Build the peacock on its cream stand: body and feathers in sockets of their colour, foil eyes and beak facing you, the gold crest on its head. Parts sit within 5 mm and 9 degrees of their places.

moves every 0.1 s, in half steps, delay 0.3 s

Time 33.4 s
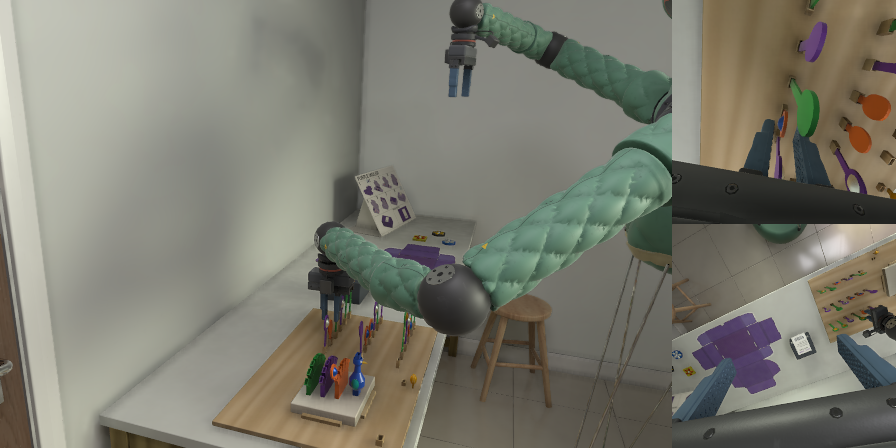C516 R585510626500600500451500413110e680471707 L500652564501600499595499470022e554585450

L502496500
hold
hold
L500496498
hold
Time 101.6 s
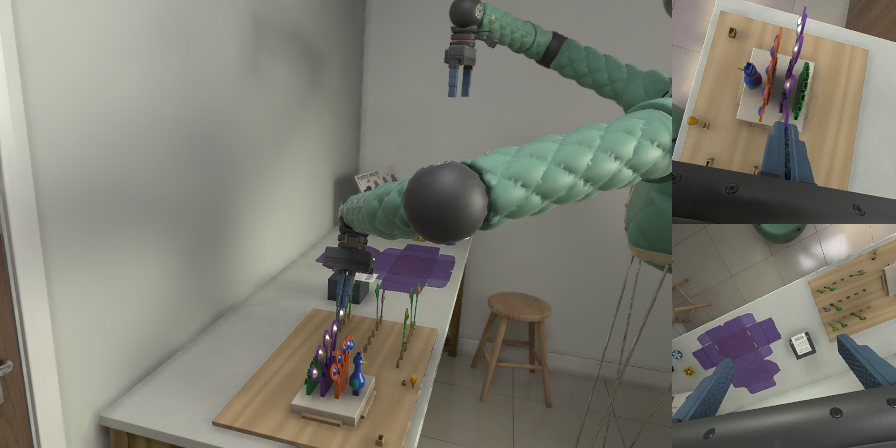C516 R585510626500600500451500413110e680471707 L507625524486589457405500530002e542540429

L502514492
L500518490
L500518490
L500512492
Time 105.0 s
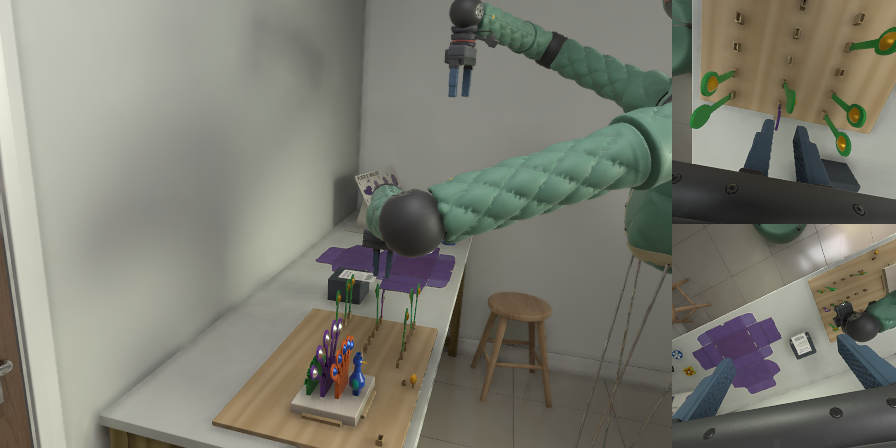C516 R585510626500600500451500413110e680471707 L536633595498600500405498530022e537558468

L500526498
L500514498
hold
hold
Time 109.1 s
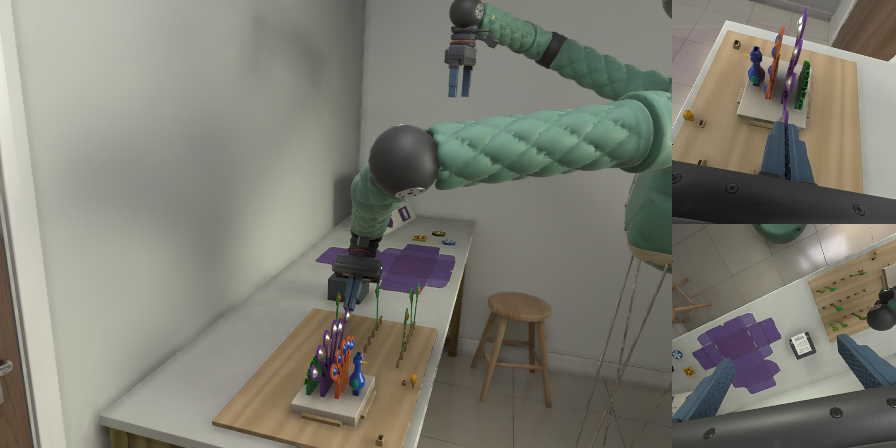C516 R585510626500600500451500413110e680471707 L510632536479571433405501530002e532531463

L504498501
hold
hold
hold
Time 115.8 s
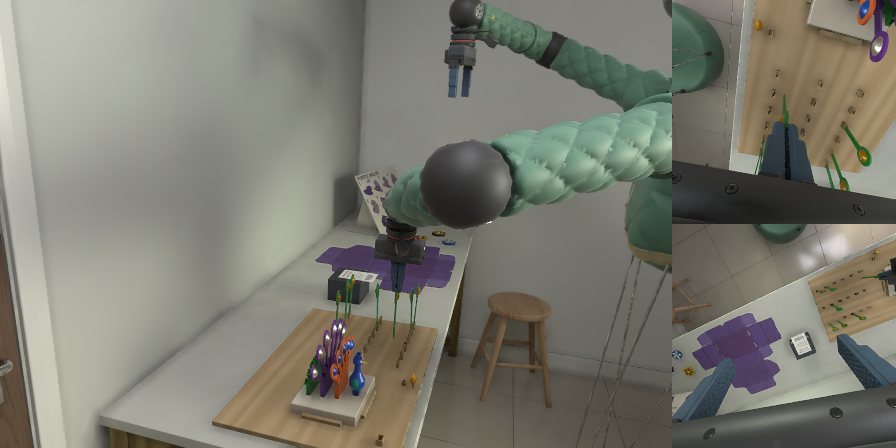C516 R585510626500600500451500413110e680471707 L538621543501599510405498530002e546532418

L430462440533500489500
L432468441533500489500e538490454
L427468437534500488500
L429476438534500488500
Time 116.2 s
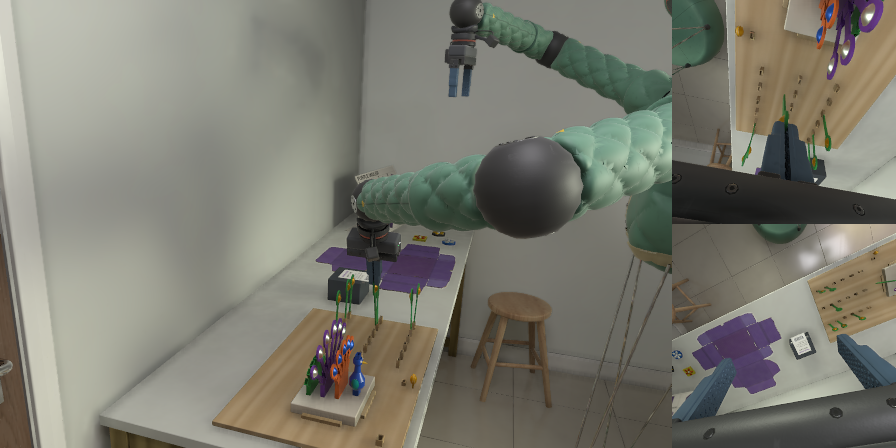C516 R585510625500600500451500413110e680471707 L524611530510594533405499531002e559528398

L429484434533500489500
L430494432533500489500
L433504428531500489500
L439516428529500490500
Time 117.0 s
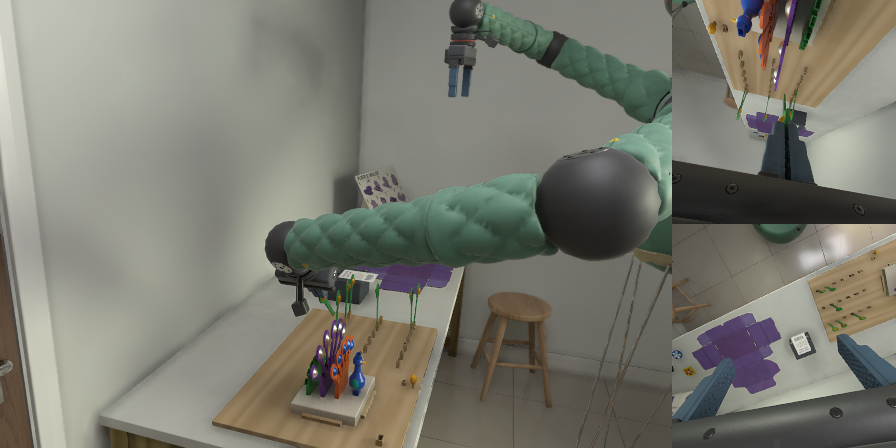C516 R585510626500600500451500413110e680471707 L493609502523566571405500531002e572529384

L469538404500500500500e488520514
L476544410500500500500e488520516
L481550417
L488550438
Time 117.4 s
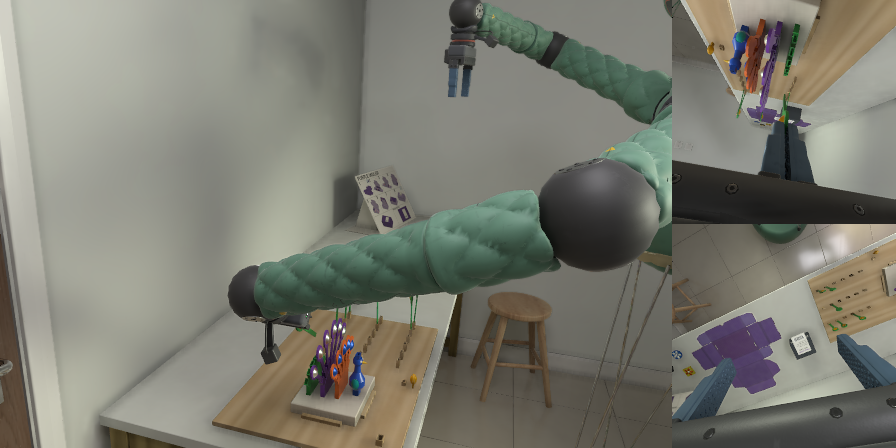C516 R585510626500600500451500413110e680471707 L484617483525559577405500531002e572532384

L496550458
L502540482
L507528498
L506510508
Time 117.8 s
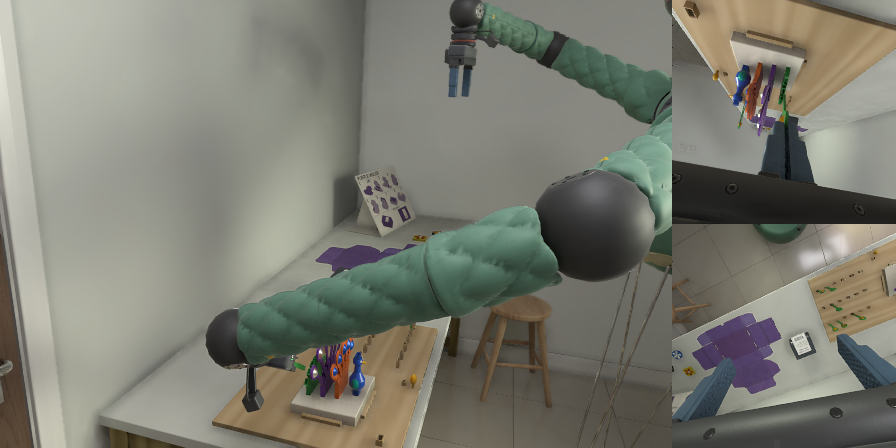C516 R585510626500600500451500413110e680471708 L480627468525559577405500531002e572535385

hold
hold
hold
hold
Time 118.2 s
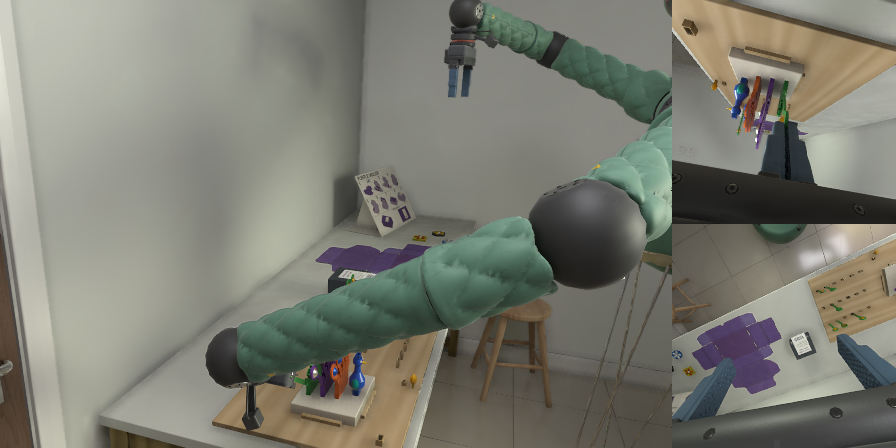C516 R585510626500600500451500413110e681471708 L480633467525559577405500531002e571537386

L504500507
L505502514
L506504516
L507504514
L508508516
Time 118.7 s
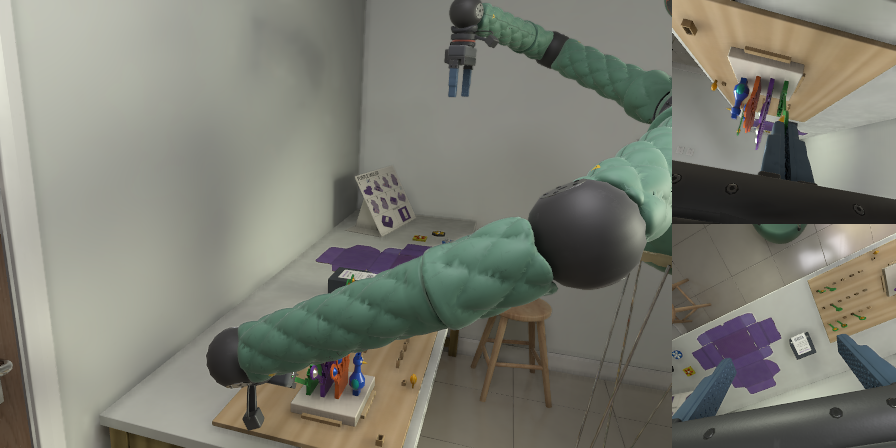C516 R585510626500600500451500413110e680471708 L480633467525559577405500531002e571537386

L510510519
L508508518500500500500
L505506514
hold
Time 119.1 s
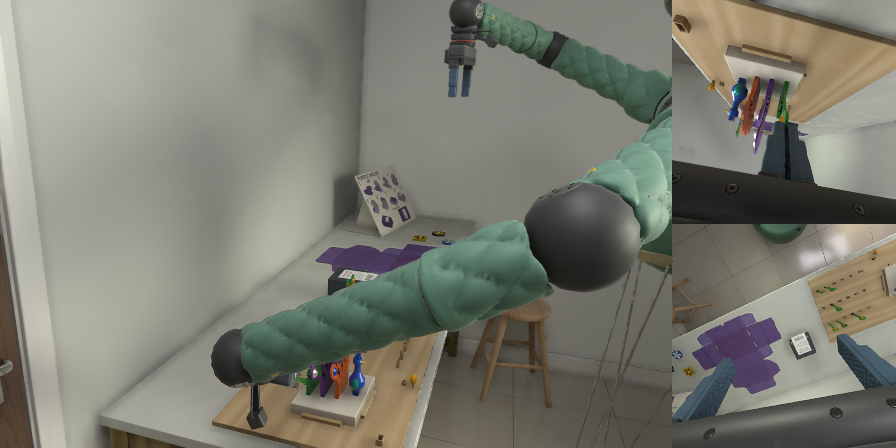C516 R585510626500600500451500413110e680471708 L481636471525559577405500531002e570539387

L503498503
hold
hold
hold
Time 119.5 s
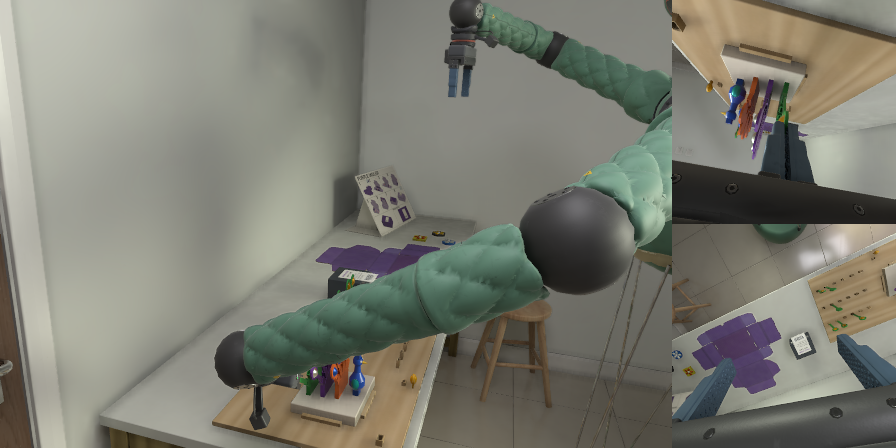C516 R585510626500600500451500413110e680471708 L482637473525559577405501531002e570540388

L504496501500500500517
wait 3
L502494499
L499486487e487500513
L495474478
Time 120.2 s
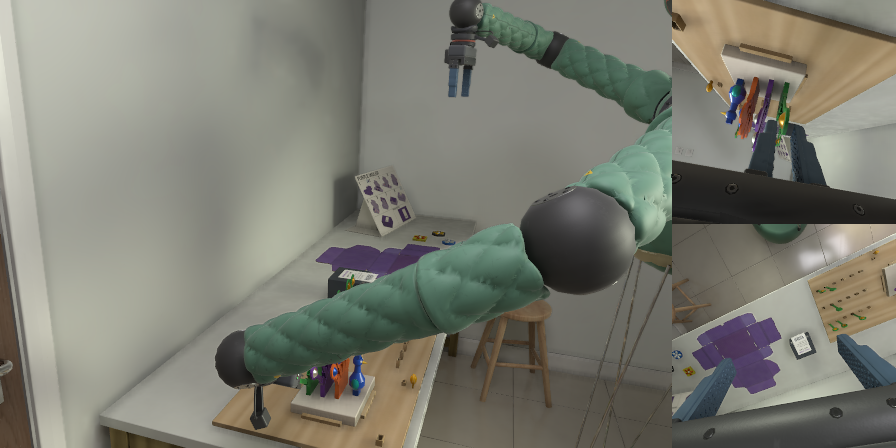C516 R585510626500600500451500413110e680471708 L482637473525559577405501531019e570540388

L494458482
L501448496498500501503
L508438527491500504500
L515438559485500505500
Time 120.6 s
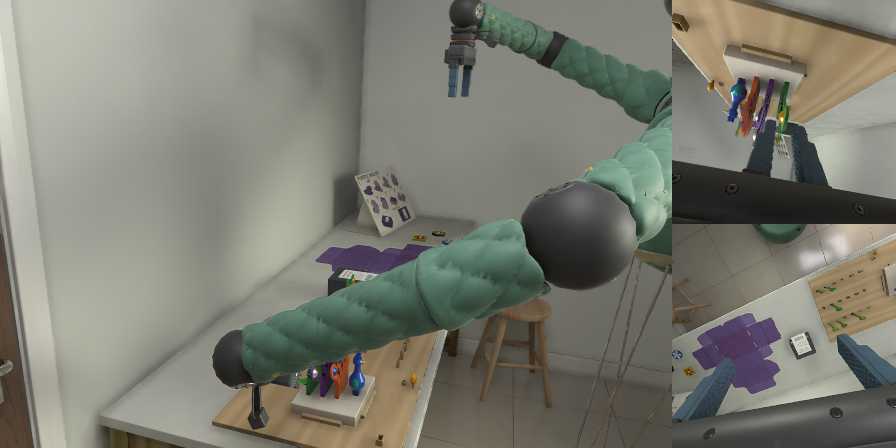C516 R585510626500600500451500413110e680471708 L481635471525559577405501531019e570538387

L521448585480500507500
L524464598475500508500
L524478605473500510500e465490533
L524486606473500510500
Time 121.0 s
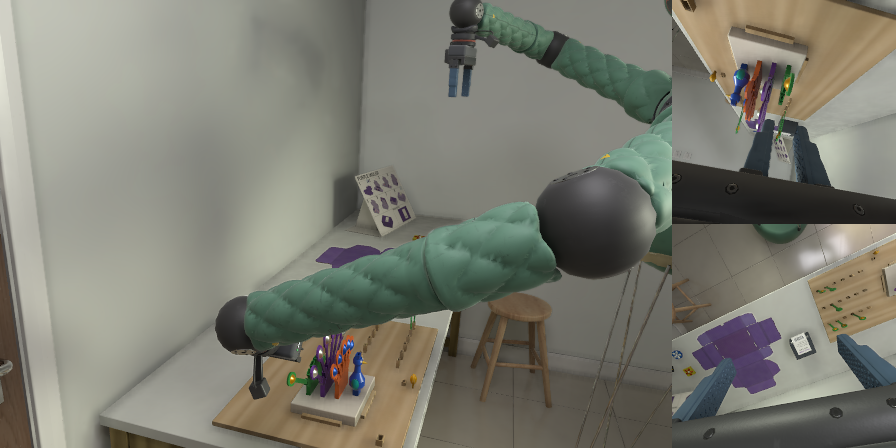C516 R585510626500600500451500413110e681471708 L482624475524564573405500531022e572533384

L524490605473500510500
L528496607473500510500
L526498605473500510500
L526500605473500508500e438500578
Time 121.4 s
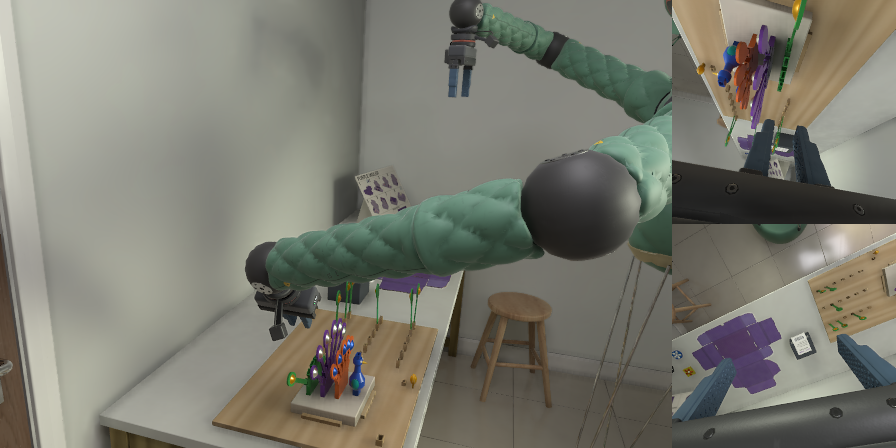C516 R585510626500600500451500413110e680472707 L486619496519578560405500530022e568530388

L526502605473500510500e436498586
L526502607473500510500e434502597
L528504607473498510500e434502605
L528504605473498510500
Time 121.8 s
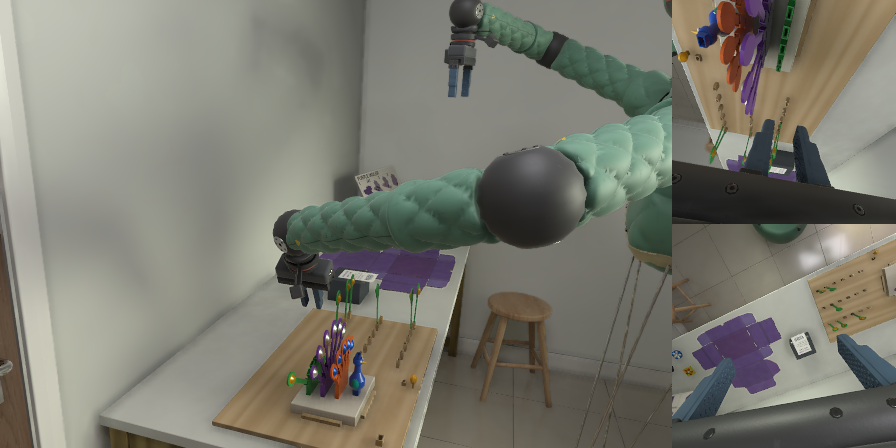C516 R585510626500600500451500413110e680471707 L491620518514589544405499531022e558530399

L529504604473500510500
L527506601473500510500
L531510604473500510500e447504635
L529514602475500508500e451500643
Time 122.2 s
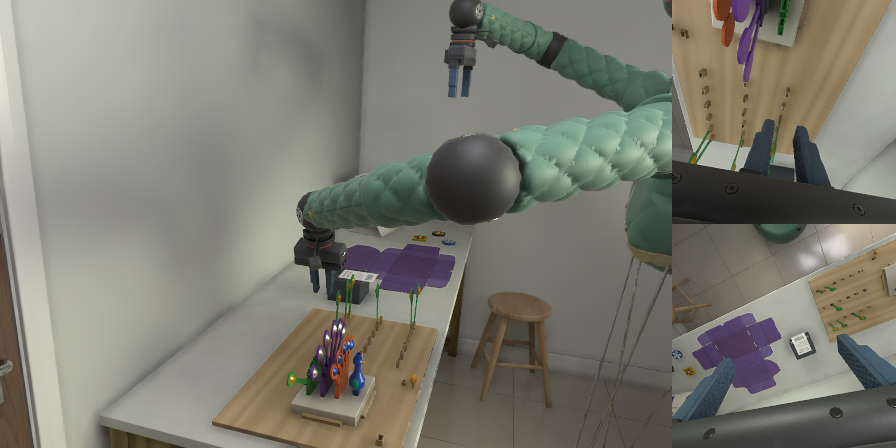C516 R585510626500600500451500413110e680471707 L496621541507596526405498530022e546529418

L527522595482500508500
L524536580486500505500
L517544551493500502500
L510548525498500501500
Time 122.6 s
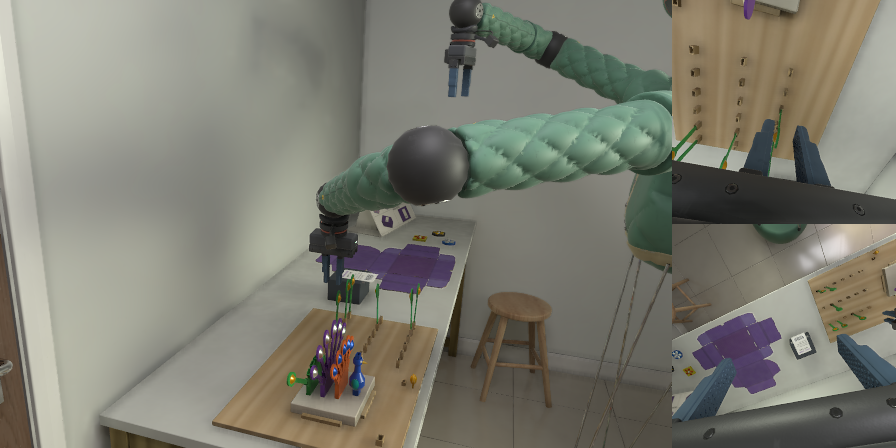C516 R585510626500600500451500413110e680471707 L502624562500600507405498530022e536528442

L504540507
L502522500
L500510498
hold
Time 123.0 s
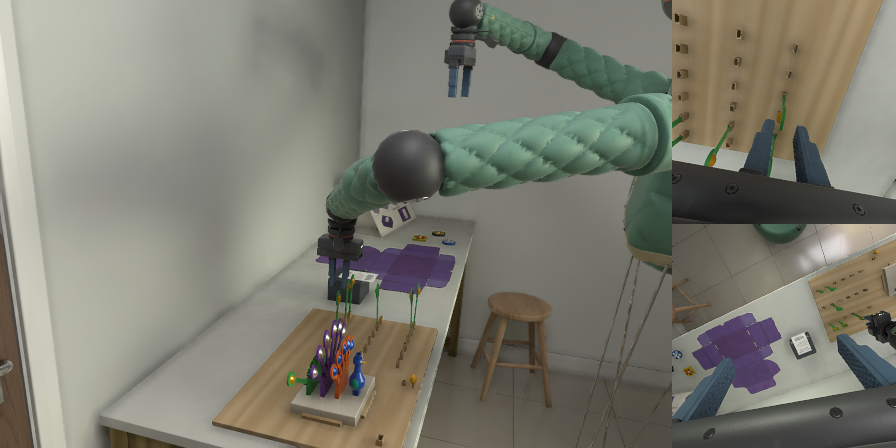C516 R585510626500600500452500413110e680471707 L505633574498600501405498531022e533533457

hold
hold
hold
L502494499498500501478
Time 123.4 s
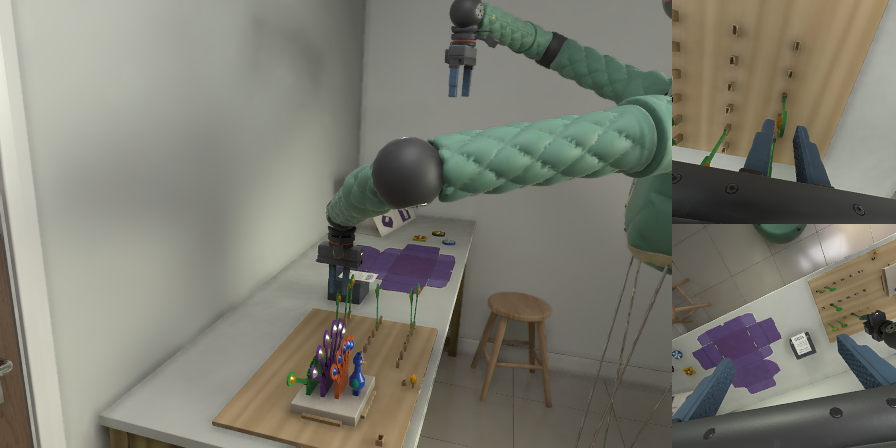C516 R585510626500600500451500413110e680471707 L505637574498600501405497531022e533535458

hold
L502496499500500500500
hold
L502494499
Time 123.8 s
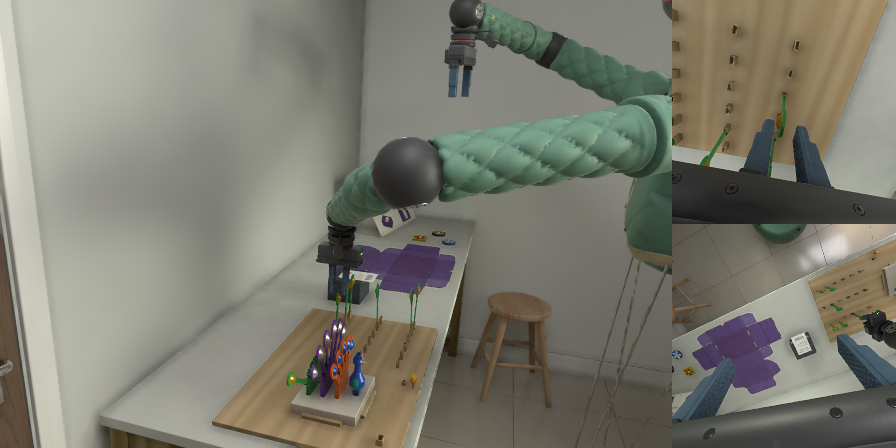C516 R585510626500600500451500413110e680471707 L505637574497600500405497531022e533535459

L502480499e496492516
L502462499
L501448494
L500444484502500499500
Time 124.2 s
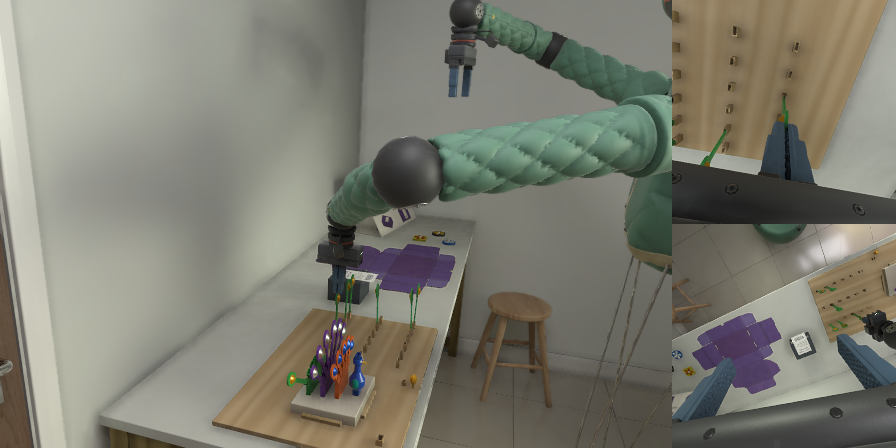C516 R585510626500600500451500413110e680471707 L505636574497600501405497531002e533535458

L493444459509500496500
L489448434516500494500
L484456412522500493500e529494398
L484464404525500492500e536498393
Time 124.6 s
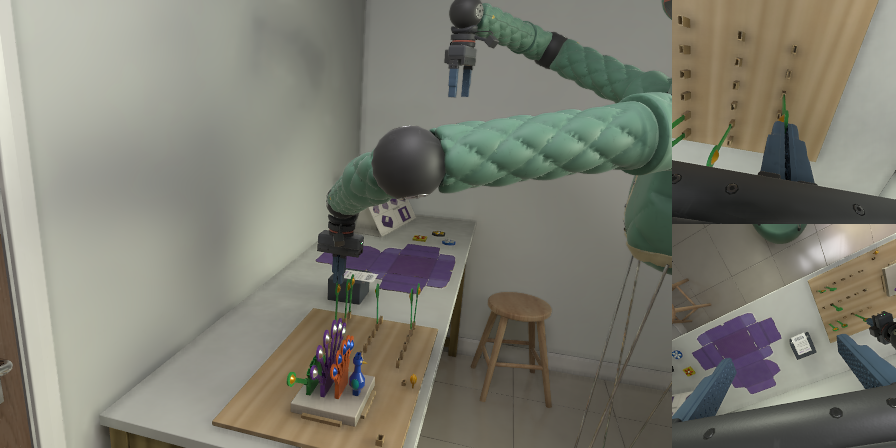C516 R585510626500600500451500413110e680471707 L504628573498600501405497531002e533530455

L481472401525500490500e542504395
L481478401525500490500e544510404
L482480403525500490500e546508410
L481480401527500490500e550508413
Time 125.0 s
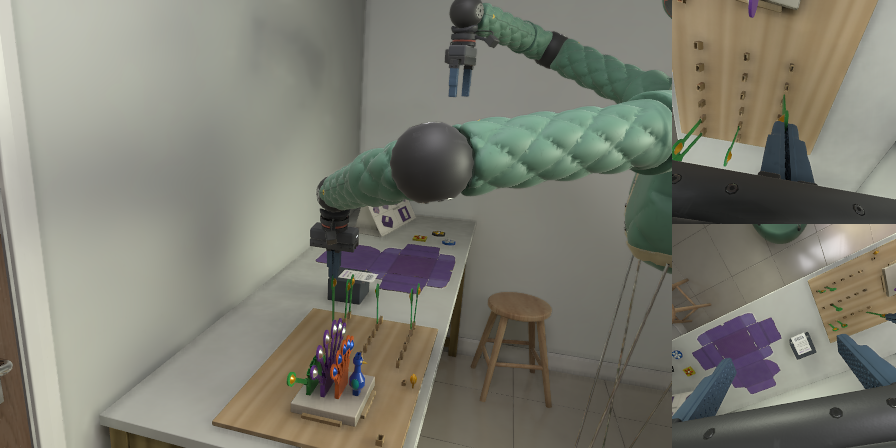C516 R585509626500600500451500413110e680471707 L501619557502599515405498530002e539527433

L481484399527500490500e550508421
L481486399527502490500e547506431
L481490399527502490500
L479492398525500492500
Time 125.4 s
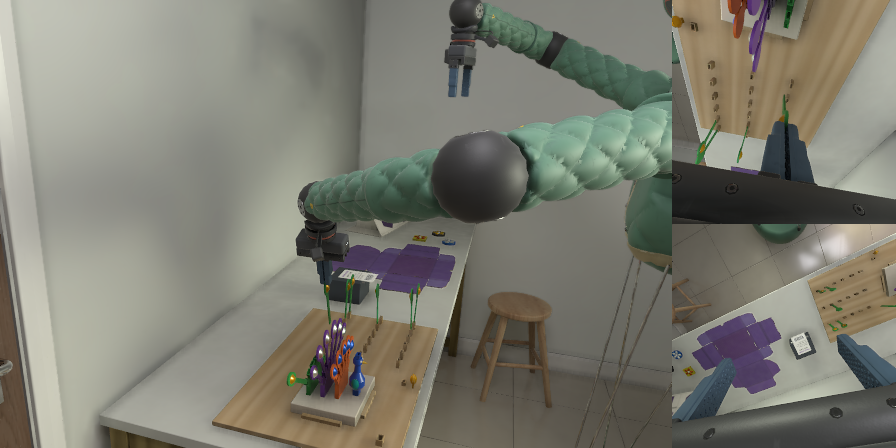C516 R585510626500600500451500413110e680471707 L497615536510594533405499530002e550528410

L479494398518500492500
L478492396514500495500
L479492398
L479496398e519496480
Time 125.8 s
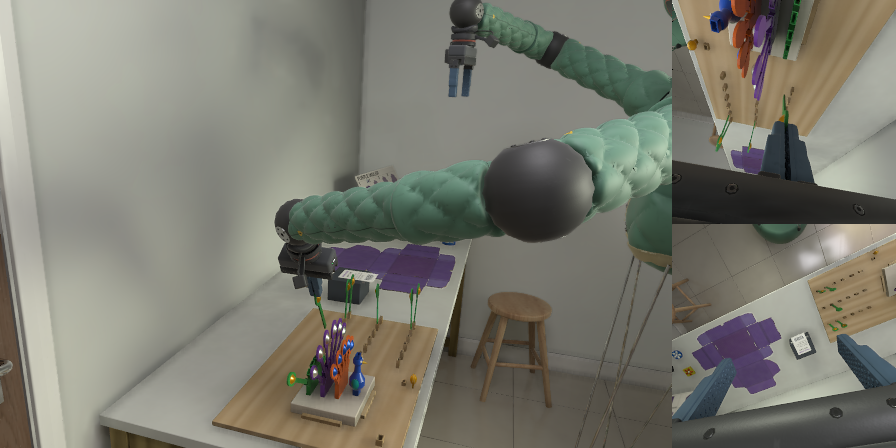C516 R585510626500600500451500413110e680471707 L492613514516585550405500531002e562528394

L481504401500500500500e516494483
L484514412e508498492
L489526436
L495534462
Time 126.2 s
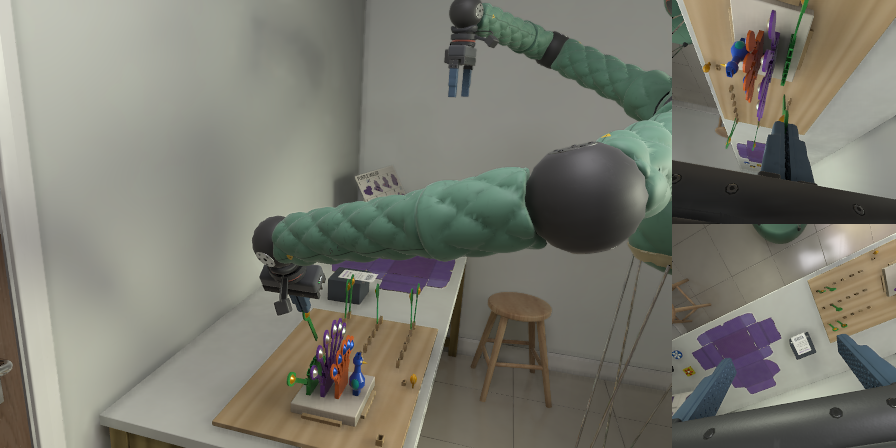C516 R585510626500600500451500413110e680471708 L487613492518581556405500531002e570527385

L501532486
L502520499
hold
L505498503
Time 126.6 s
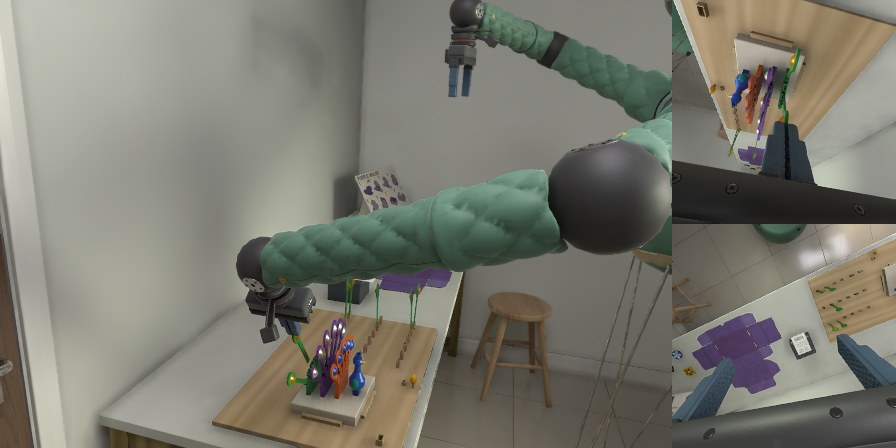C516 R585510626500600500451500413110e680471707 L484618478518581556405500531002e573527382

hold
hold
L503502503
L504506507
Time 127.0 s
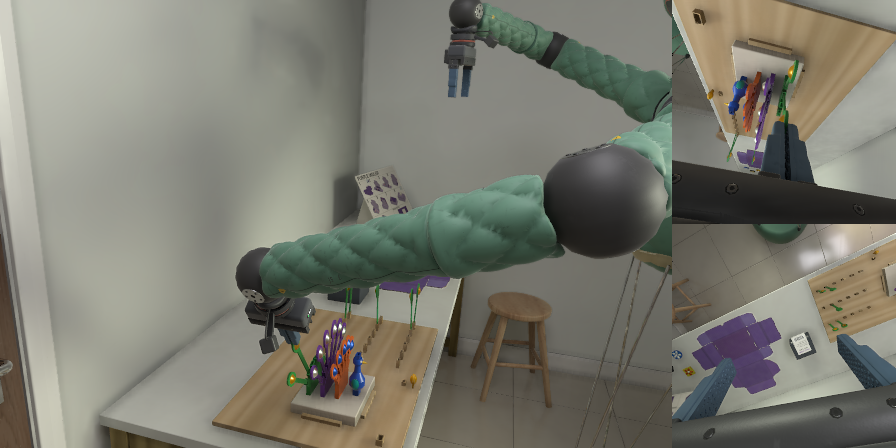C516 R585510626500600500451500413110e680471708 L483621478518581556405500531002e573528383

L505508512
L505508512
L507512514
L507516514
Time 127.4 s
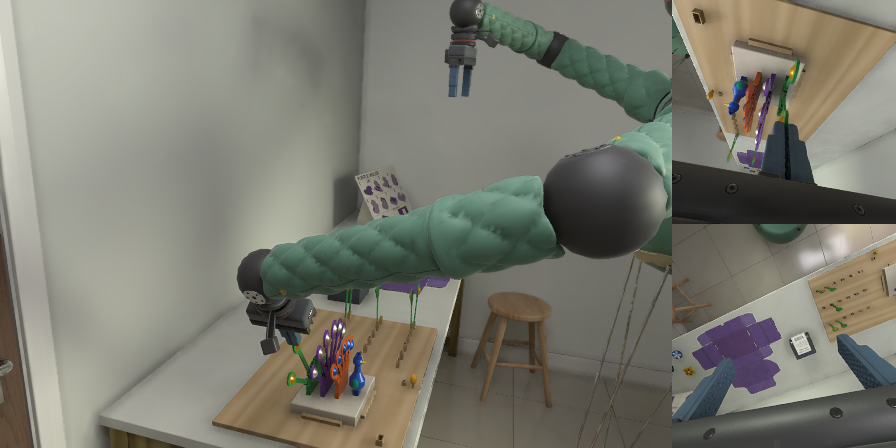C516 R585510626500600500451500413110e680471707 L484622479518581556405500531002e572528383

L507514514
L506510510
hold
L503498503
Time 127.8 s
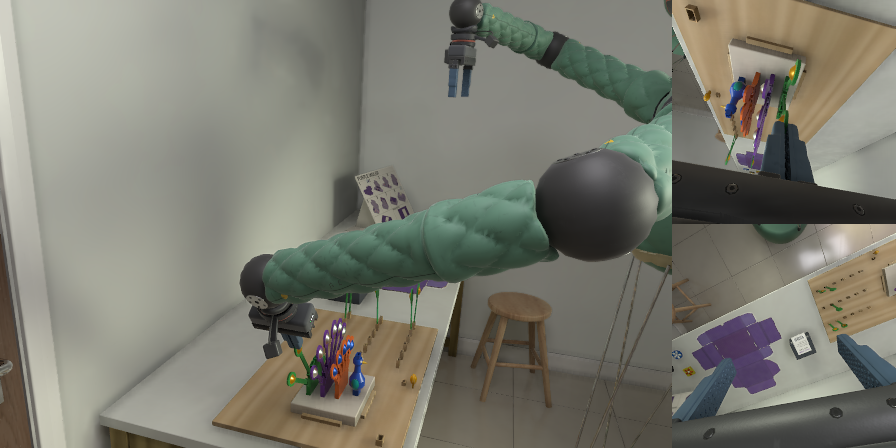C516 R585510626500600500451500413110e680471707 L485626481518581556405500531002e571529384

L503498503
hold
L503498503500500500517
hold
hold
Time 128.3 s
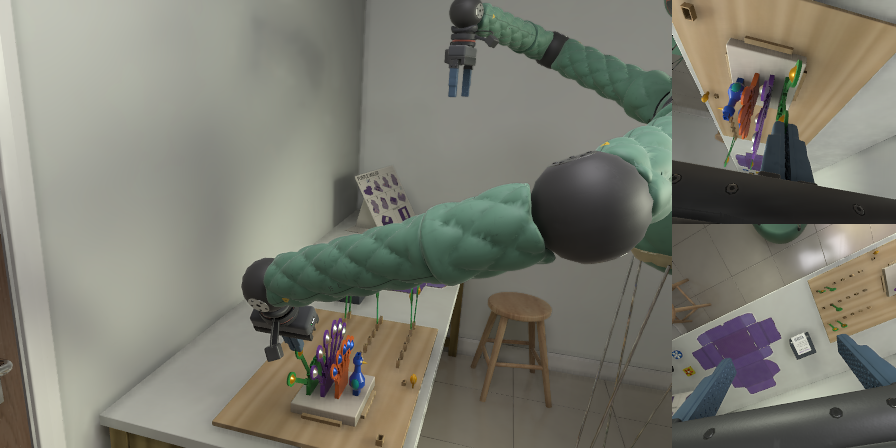C516 R585510626500600500451500413110e680471707 L485627482518581556405500531002e571530385

hold
L502494499
L500482490
L499468485
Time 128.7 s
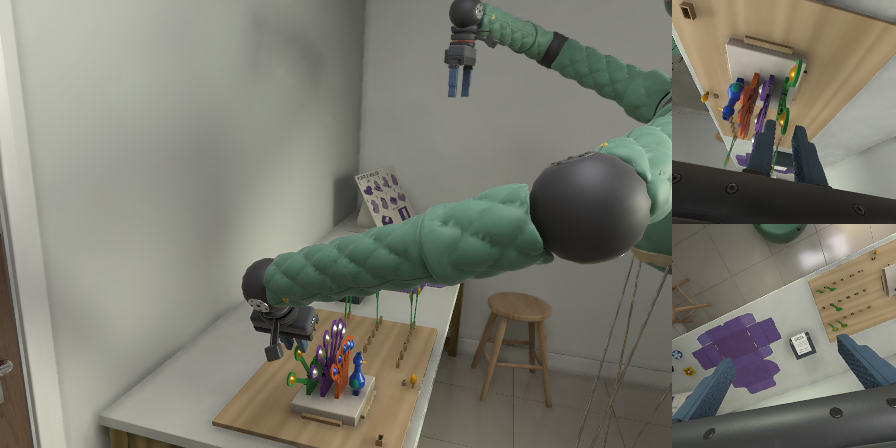C516 R585510626500600500451500413110e680471707 L485628483518581555405501531019e570530385

L499454494
L504444511500500500503
L509438539
L517440568e476496523
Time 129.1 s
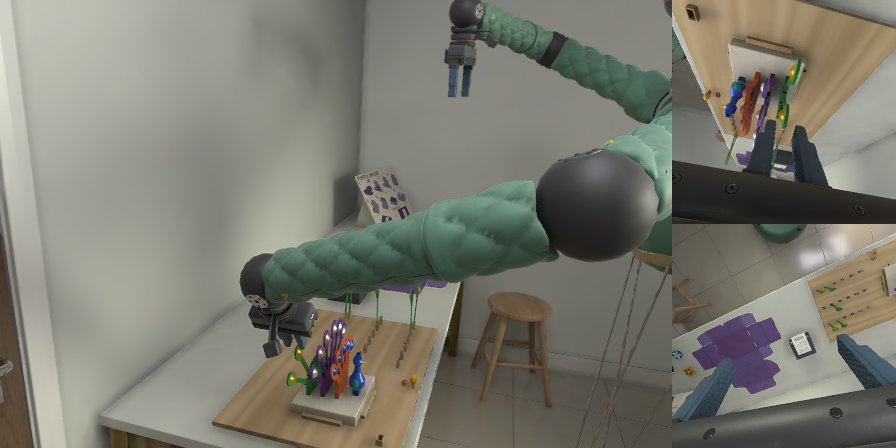C516 R585510626500600500451500413110e680471707 L484624481518581556405500531019e571529384

L521456591e465500535
L525474603e459504542
L528494605496500501500
L527504603491500504500
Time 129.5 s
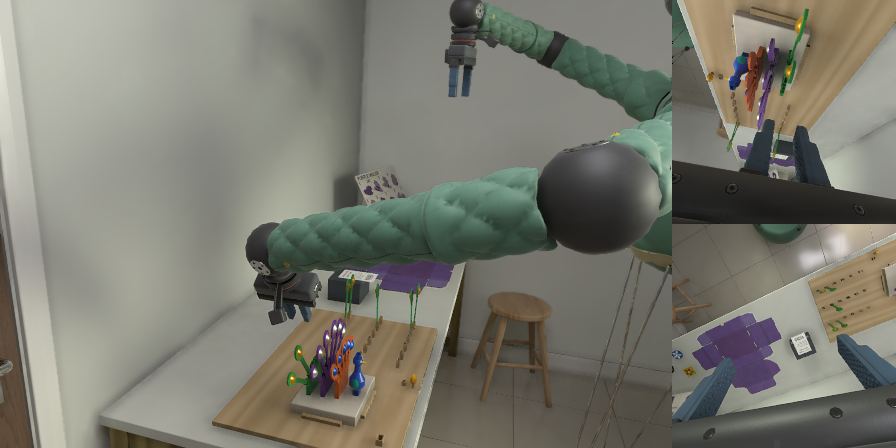C516 R585509626500600500451500413110e681471708 L486612490518581555405500531022e571527384

L528510607486500507500
L527514603482500508500
L527516601480500507500e440508580
L529516602480500507500e438504588
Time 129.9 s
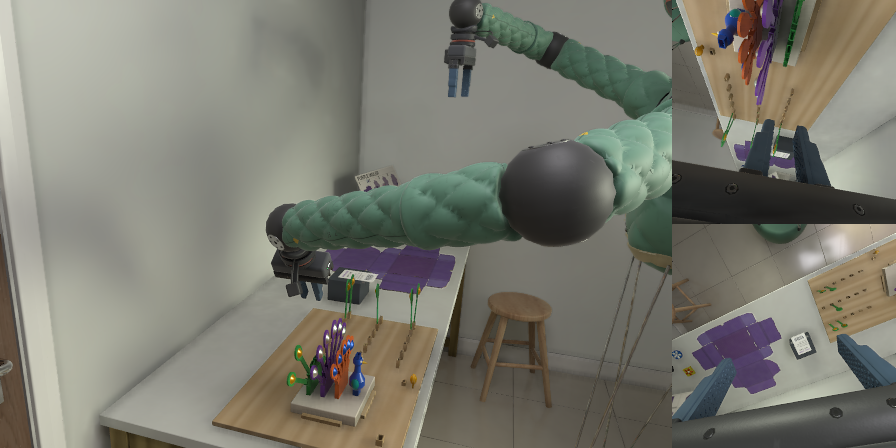C516 R584510626500600500451500413110e680471707 L491612512517584552405500531022e564528391

L527512603480500507500e438506594
L527514601480500507500e438506602
L527510601480500507500
L529510602479500509500
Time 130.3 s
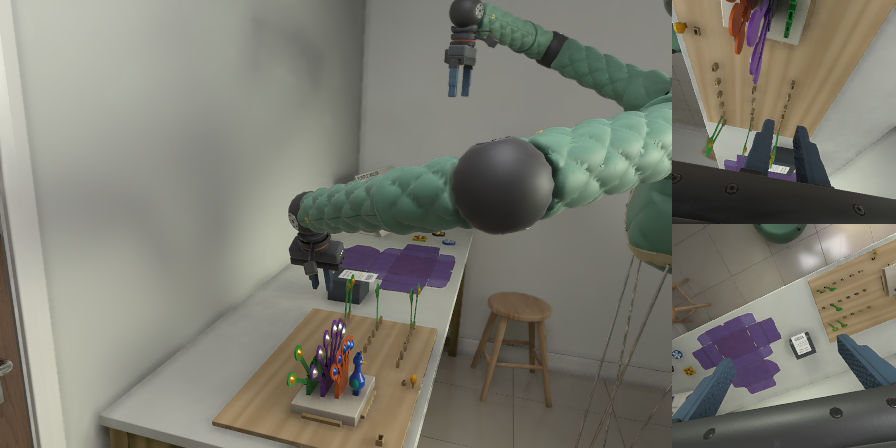C516 R585510626500600500451500413110e680471707 L496616533512591539405500531022e554529405

L529508602479498509500
L529508602480498507500e452506622
L529510602482500508500e454500633
L527512603482500508500
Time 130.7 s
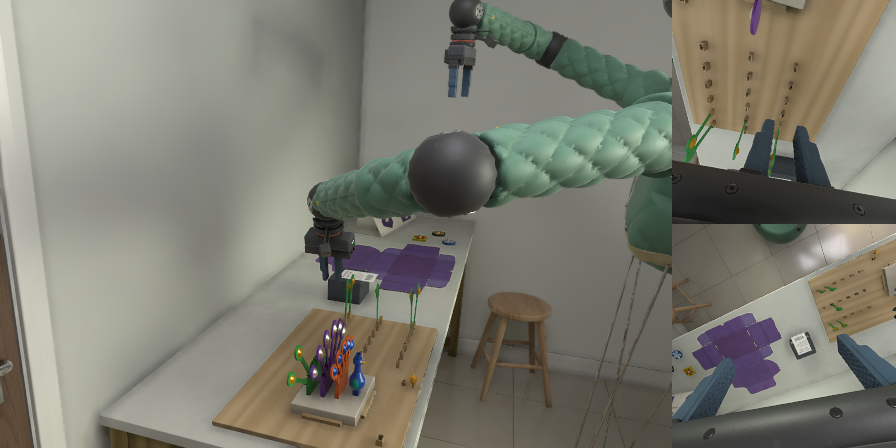C516 R585510626500600500451500413110e680471707 L501619554507596525405499531022e543529424

L526516599480500507500
L526520597480500507500
L526530590484500506500e484520636
L521538575490500506500e492520611
